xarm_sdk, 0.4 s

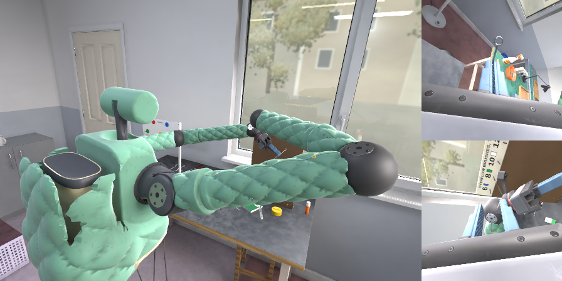R 690 -291 604, 92 27 -29, -12 -51 -85, 30. L 734 -365 447, -23 -88 -41, -73 -13 67, 1. Base. Camera -367 -733 856, 76 57 -30, 61 -79 4
right.set_servo_cartesian([690.1, -291.3, 604.2, -108.5, -25.8, -65.5])
right.set_gripper_position(229)
left.set_servo_cartesian([733.8, -364.9, 447.2, 121.6, -37.8, -35.1])
left.set_gripper_position(11)
base.move(0.0, 0.0, 0.0)

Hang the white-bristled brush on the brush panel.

right.set_servo_cartesian([696.0, -274.5, 599.4, -100.9, -40.6, -62.5])
left.set_servo_cartesian([727.1, -300.1, 505.3, 113.1, -49.5, -42.6])
left.set_gripper_position(0)
